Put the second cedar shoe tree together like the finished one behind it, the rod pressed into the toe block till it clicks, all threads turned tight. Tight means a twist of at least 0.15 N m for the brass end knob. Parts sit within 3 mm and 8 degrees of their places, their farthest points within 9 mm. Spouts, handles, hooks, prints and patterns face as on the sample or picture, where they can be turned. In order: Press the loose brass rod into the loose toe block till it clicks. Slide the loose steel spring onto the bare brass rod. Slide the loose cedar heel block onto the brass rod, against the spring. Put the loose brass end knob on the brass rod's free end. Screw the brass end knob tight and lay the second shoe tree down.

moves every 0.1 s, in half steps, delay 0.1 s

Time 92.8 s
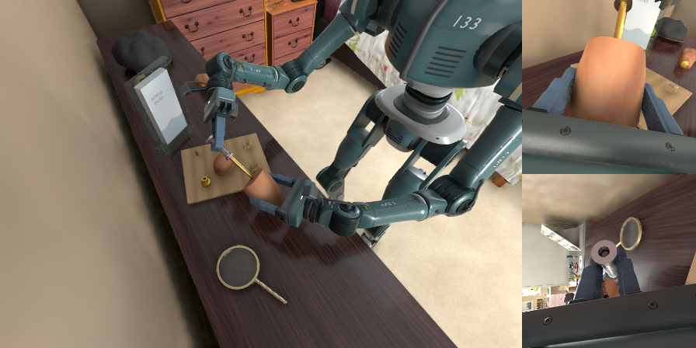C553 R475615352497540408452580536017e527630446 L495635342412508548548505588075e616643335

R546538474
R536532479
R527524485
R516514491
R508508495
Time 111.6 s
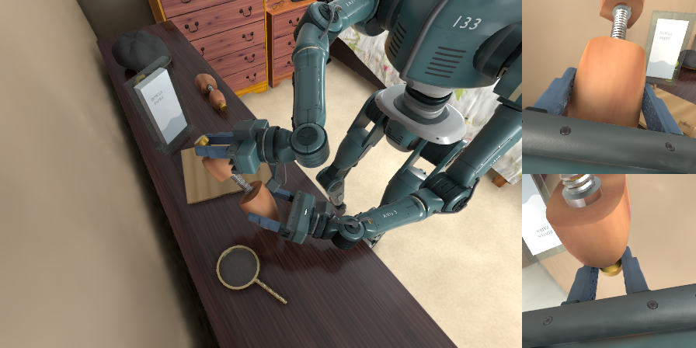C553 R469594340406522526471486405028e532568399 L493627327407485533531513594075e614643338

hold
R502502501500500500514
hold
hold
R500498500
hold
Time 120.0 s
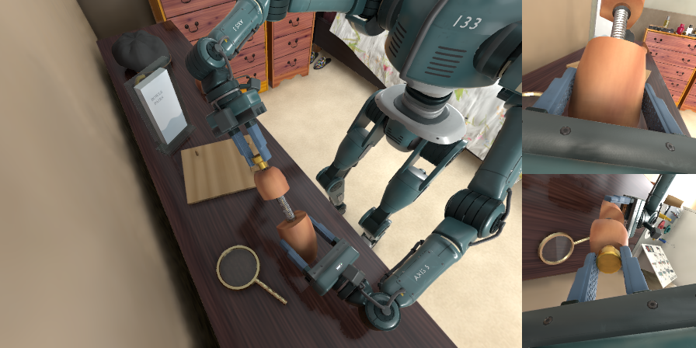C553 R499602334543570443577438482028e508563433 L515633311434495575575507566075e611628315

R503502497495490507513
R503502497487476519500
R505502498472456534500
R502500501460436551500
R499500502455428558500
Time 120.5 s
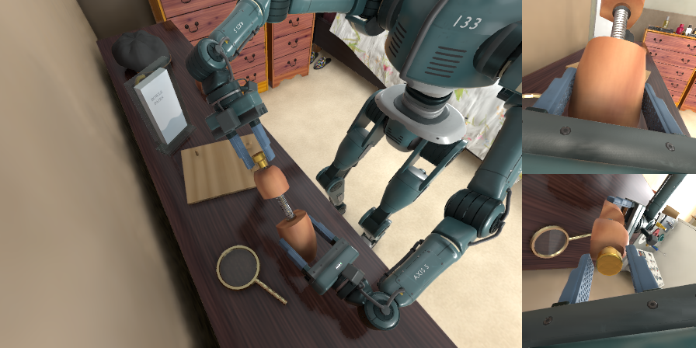C553 R499603334543570443590460519041e508565433 L515633312435495576575507566075e611628315

R500498500455428558500
R500500500455428558500
R500500500457428559500
R500500500455428558500
R500500500454426560500
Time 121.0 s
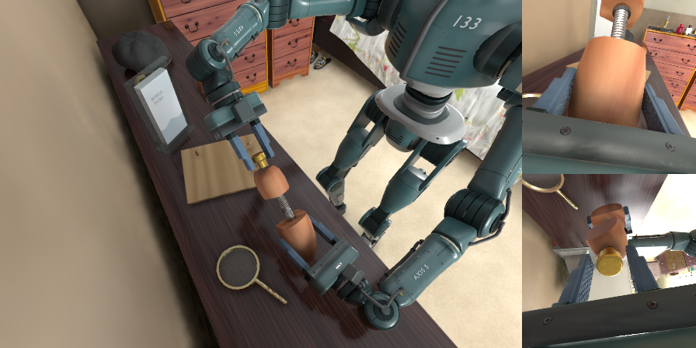C553 R499603334543570444564520574041e508569432 L515633312435495575575507566075e611628315

R500500500454428560500
R500500500455428558500
R500500500455428558500
R500500500455428558500
R502500501457428559500
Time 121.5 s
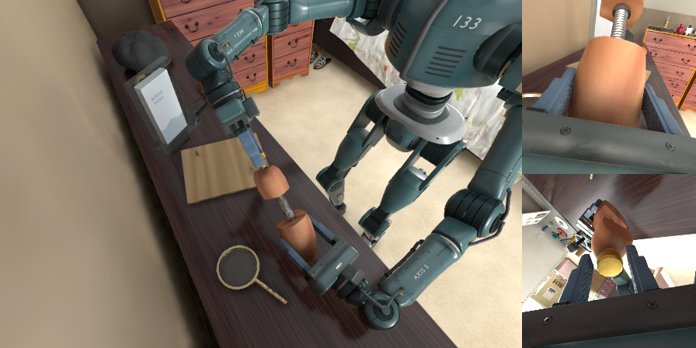C553 R499603334543570443474570567041e508573432 L515633312435495575575507566075e611628315

R500500500457428559500
R501500498455426558500
R500500500454426560500
R500500500454428560500
R500498500455426558500
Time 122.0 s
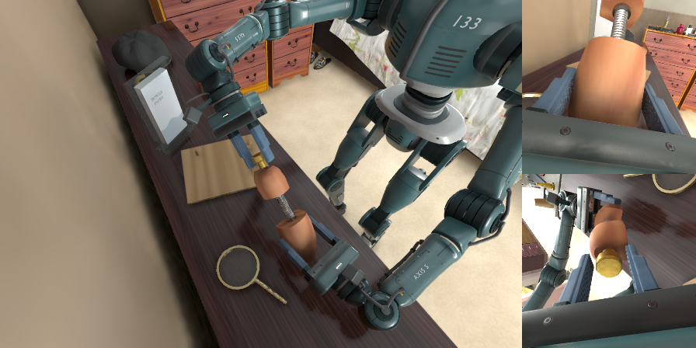C553 R499603334543571444417555505041e508576432 L515633312435495575575507566075e611628315

R502500501455426558500
R502502501455428558500
R499500502455428558500
R500498500455426558500
R501500498454426560500
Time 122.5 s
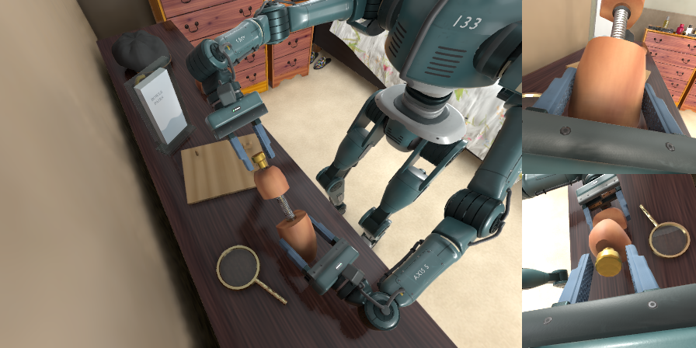C553 R499603334543570443425494435041e508579431 L515633312435495575575507566075e611628315

R500502500454426560500
R500500500455426558500
R500500500455428558500
R502500501455428558500
R502500501454426560500
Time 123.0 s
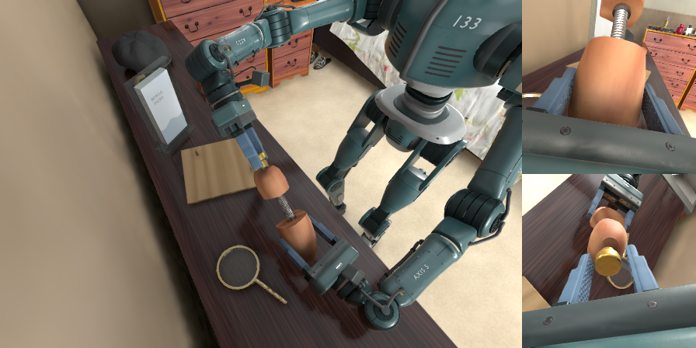C553 R499603333543570443499437422041e509581430 L515633312435495575575507566075e611628315

R501500498454426560500
R500500500457430557479
R500500500469448542500
R500500500483470523500
R500500500491486512500
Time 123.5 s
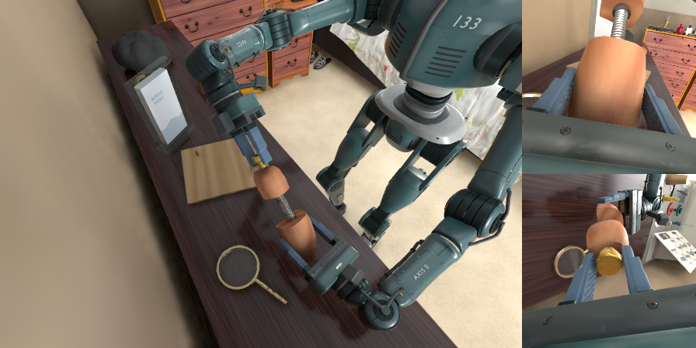C553 R499603333543570444566433467028e509582429 L515633312435495575575507566075e611628315

hold
hold
hold
R500500500514526480500
R500500500530552460500
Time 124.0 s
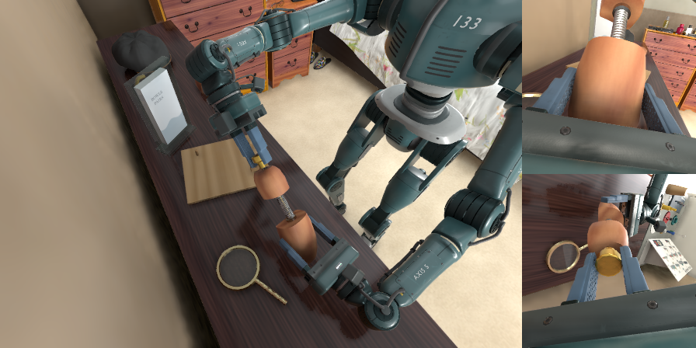C553 R499603333543570443558430458028e509582430 L515633312435495575575507566075e611628315

R500500500540564449500
R500500500543568443500
R502500501545572442500
R502498501545574442500
R502498501545574442500
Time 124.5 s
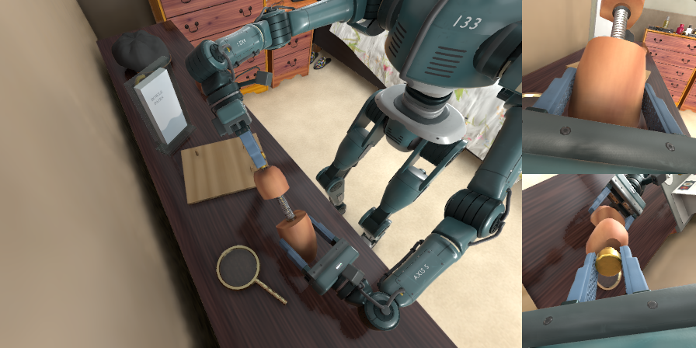C553 R499603333543570443486443419028e509581430 L515633312435494575575507566075e611628315

R500500500545574442500
R501500498545572442500
R501500498543572441500e498486506
R501500498543574441500
R500500500546574440500
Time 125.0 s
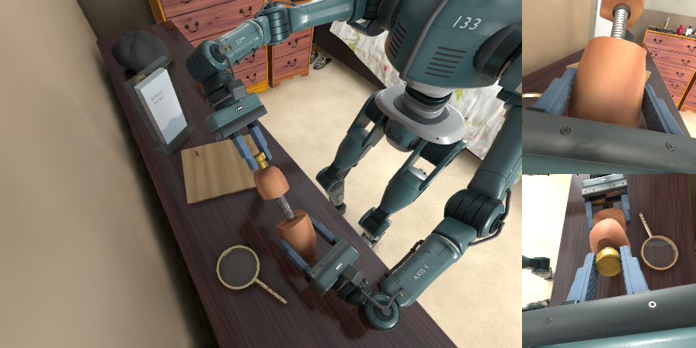C553 R500603333543570444418504442028e508578431 L515633311434494575575507566075e611628315

R500498500546574440500
R500500500545574442500
R500500500545574442500
R500500500545572442500
R500500500545574442500
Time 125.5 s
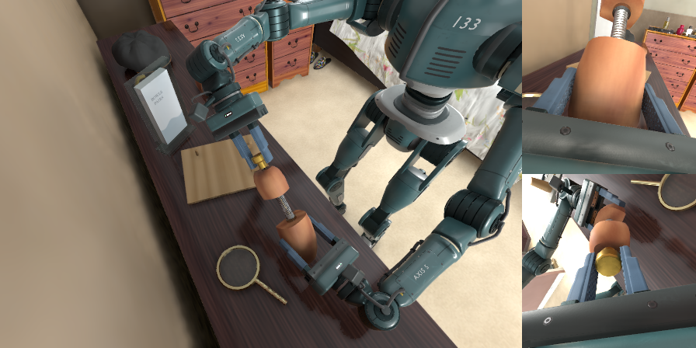C553 R499603333544570444428565525028e508575431 L515633312434494575575507566075e611628315

R501500498545574442500
R500500500545574442500
R500500500545574442500
R500500500546574440500
R501500498545572442500
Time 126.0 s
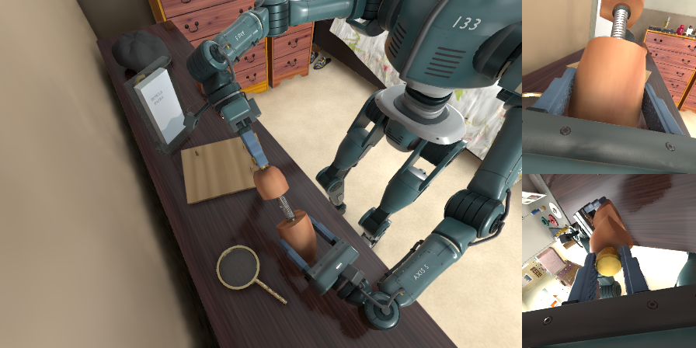C553 R500603333543570443497564577028e508573432 L515633312434495575575507566075e611628315

R501500498545574442500
R501500498546574440500
R500500500545572442500
R502500501545572442500
R502500501546574440500
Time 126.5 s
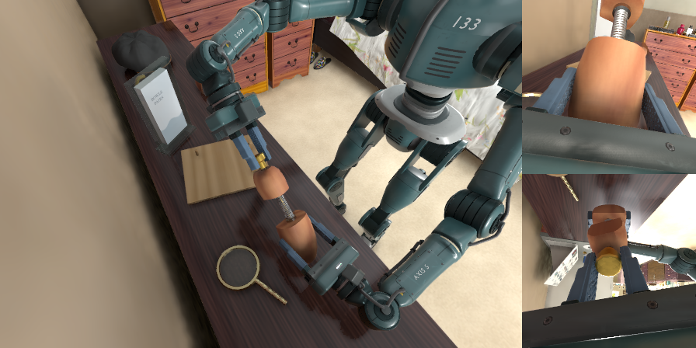C553 R500603333543570443578502562028e508569432 L515633312434495575575507566075e611628315

R500500500545572442500
R501500498546574440500
R503500499545572442500
R502500501537560452500
R502500501529546462500
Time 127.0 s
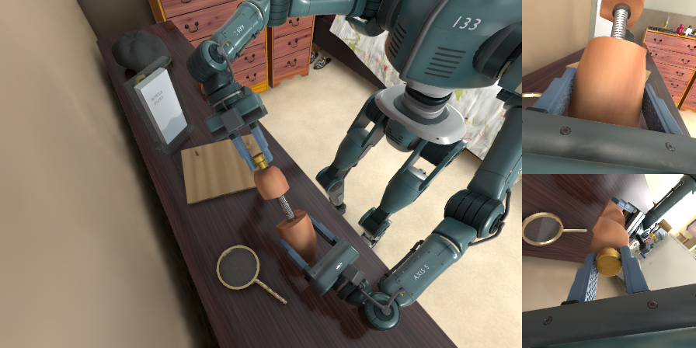C553 R500603333543570443586449502028e508566432 L515633312435494575575507566075e611628315

R500500500517526478500
hold
hold
hold
R500500500493490508513
R500502500485478518500
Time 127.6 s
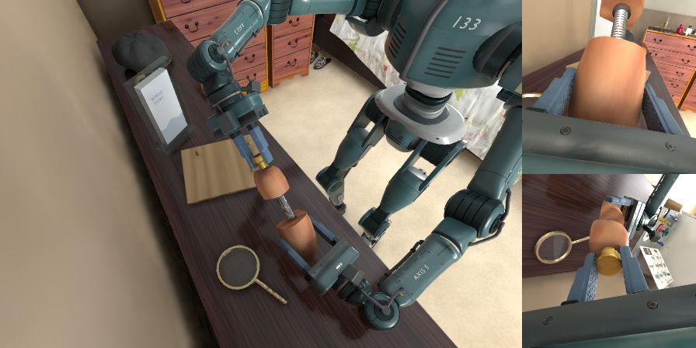C553 R500603333543570444581442489028e508565432 L515633312435494575575507566075e611628315

R500500500471454536500
R500500500459434553500
R500500500454426560500
R499500502453422562500
R499500502453422563500
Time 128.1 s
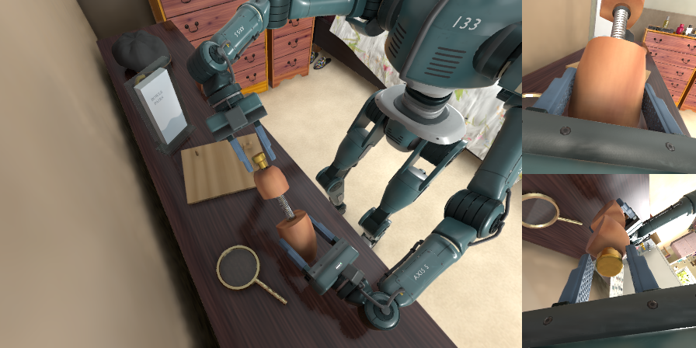C553 R499603333543570443586486548041e508569432 L515633312435495575575507566075e611628315

R502500501451424563500
R502498501452422561500
R499500502453422562500
R500500500453424563500
R500500500451424563500
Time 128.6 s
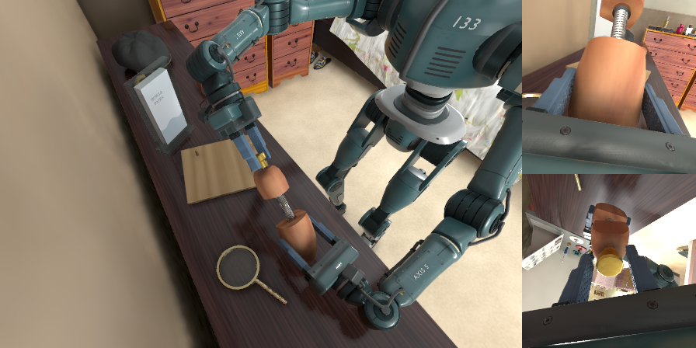C553 R500603333543570444512557581041e508573432 L515633312435495575575507566075e611628315

R499500502452422561500e500504500
R500500500453422562500
R500498500453422563500
R500500500451422563500
R499500502452422561500
